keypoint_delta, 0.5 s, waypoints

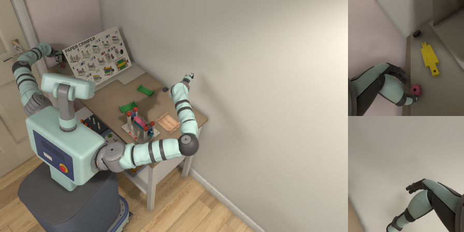R 166 1050 1057, 20 88 43, 37 -48 80, 81, tips 13 -10 103, 18 89 104, 3 90 105. L -643 1319 1467, 8 100 -2, -25 0 -97, 36, tips 13 -15 104, 20 -64 105, 6 -64 105. Base. Camera 1363, 7 78 62, 100 -9 0

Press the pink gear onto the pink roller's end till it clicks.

R500500500499500500500500500i500500500 L500524500499501497501501505t500500500 B500500500
